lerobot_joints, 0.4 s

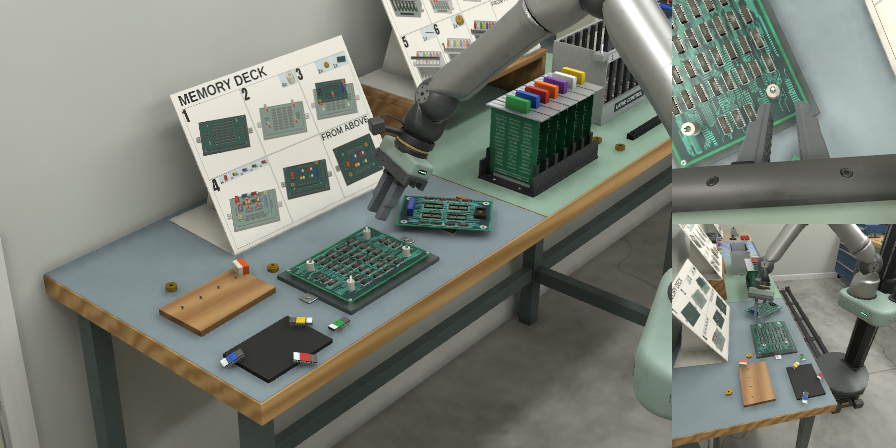R joints 34 43 23 97 19 29 -86, 639 -98 62, 36 31 -88, 77 -64 8, 20. Torso joints 506. Base. Camera -7 1537 1004, 36 -80 -48, -92 -40 -2
{"j1.pos": 34.2, "j2.pos": 42.9, "j3.pos": 22.6, "j4.pos": 97.0, "j5.pos": 19.4, "j6.pos": 29.3, "j7.pos": -86.4, "grip.pos": 18, "t1.pos": 505.7, "forward.pos": 0.0, "left.pos": 0.0, "turn_left.pos": 0.0}

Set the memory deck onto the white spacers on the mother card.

{"j1.pos": 29.1, "j2.pos": 43.5, "j3.pos": 15.5, "j4.pos": 87.4, "j5.pos": -1.8, "j6.pos": 45.0, "j7.pos": -100.7, "grip.pos": 18, "t1.pos": 505.6, "forward.pos": 0.0, "left.pos": -0.1, "turn_left.pos": 0.0}
